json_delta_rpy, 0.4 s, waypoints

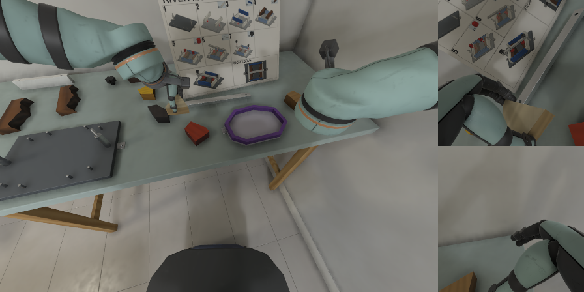R 507 -273 145, 81 -15 -57, -17 -98 1, 81, tips 13 -10 103, 18 89 104, 3 90 105. L 576 124 75, 0 -1 -100, -100 5 -1, 53, tips 13 -6 105, 18 -68 105, 3 -74 105. Base. Camera 210 10 367, 57 -2 -82, -2 -100 2

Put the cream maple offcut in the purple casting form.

{"right": {"position": {"x": -2.3, "y": -14.4, "z": -2.7}, "rotation": {"roll": 0.8, "pitch": -0.2, "yaw": 0.0}, "thumb": {"thumb_x": 0.0, "thumb_y": 0.1, "thumb_z": 0.0}, "index": {"index_x": 0.0, "index_y": -0.1, "index_z": 0.0}}, "left": {"position": {"x": -2.4, "y": -12.5, "z": 4.0}, "rotation": {"roll": 1.1, "pitch": 0.0, "yaw": 0.0}, "grip": 0.46, "thumb": {"thumb_x": 0.3, "thumb_y": -16.0, "thumb_z": -1.0}, "index": {"index_x": -1.3, "index_y": 6.1, "index_z": -0.7}, "middle": {"middle_x": 1.8, "middle_y": 9.2, "middle_z": -1.1}}, "base": {"forward": -20.8, "left": -69.9, "turn_left": -9.0}}
